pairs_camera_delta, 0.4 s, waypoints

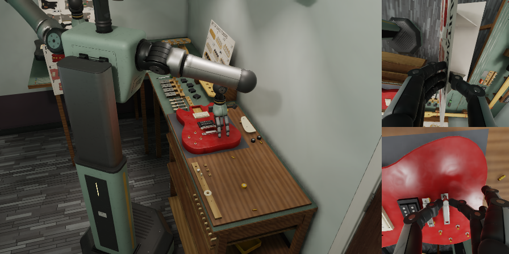R 148 -1 1768, 1 84 54, 27 51 -81, 8, tips 0 -13 144, 23 78 145, 0 13 146, -23 78 145. L -615 -477 1867, -5 77 64, -42 -60 68, 0, tips 0 9 144, 23 -6 146, 0 -6 146, -23 -6 146. Base. Camera 1122, 2 -81 -59

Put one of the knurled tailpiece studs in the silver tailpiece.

R: position x=+1 y=+2 z=+3 grip=-8 thumb thumb_x=+0 thumb_y=+11 thumb_z=-5 index index_x=+0 index_y=+1 index_z=+0 middle middle_x=+0 middle_y=-18 middle_z=-8 ring ring_x=+0 ring_y=+1 ring_z=+0 | L: position x=+0 y=-1 z=-1 rotation rx=+0.1 ry=+0.0 rz=+0.0 thumb thumb_x=+0 thumb_y=-22 thumb_z=-13 index index_x=+0 index_y=+15 index_z=-8 middle middle_x=+0 middle_y=+14 middle_z=-7 ring ring_x=+0 ring_y=+14 ring_z=-7 | base forward=+0 left=+0 turn_left=+0.0
